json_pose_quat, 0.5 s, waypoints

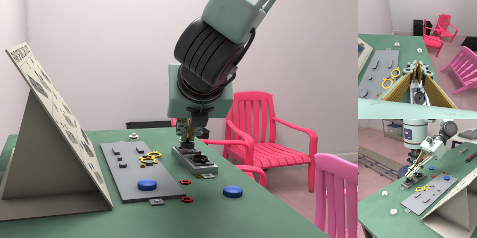R 817 664 66, 79 -17 -59, -21 -98 0, 5. Camera -75 957 293, 94 -28 -21, -29 -96 2
{"arm": {"position": [0.817, 0.664, 0.066], "rotation": [0.047, 0.886, -0.092, 0.451], "gripper": 0.005}}

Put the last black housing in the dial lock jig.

{"arm": {"position": [0.818, 0.665, 0.059], "rotation": [0.045, 0.885, -0.084, 0.455], "gripper": 0.000}}
